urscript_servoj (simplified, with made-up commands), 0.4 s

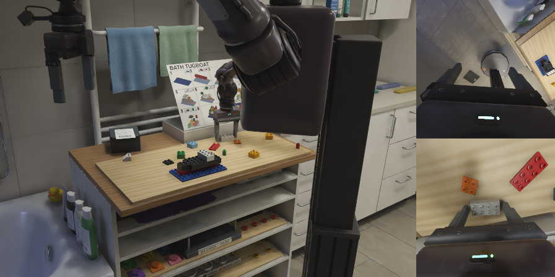R joints 70 89 -112 69 -49 14 -52, 283 -661 32, 0 0 -100, 80 60 0, 78. L joints 150 32 -135 102 -75 45 146, 470 208 424, 0 0 -100, 0 -100 0, 110. Torso joints 846. Base. Camera 29 937 618, 19 -92 -35, -98 -21 1
right: servoj([1.2144, 1.5475, -1.9550, 1.1974, -0.8595, 0.2400, -0.9018])
right: rq_move(73)
left: servoj([2.6131, 0.5632, -2.3517, 1.7883, -1.3055, 0.7843, 2.5561])
left: rq_move(0)
set_torso([0.846])
set_base([0.000, 0.000, 0.0000])

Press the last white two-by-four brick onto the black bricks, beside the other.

right: servoj([1.2130, 1.5471, -1.9554, 1.1957, -0.8596, 0.2427, -0.9026])
right: rq_move(166)
set_base([0.000, 0.000, 0.0002])
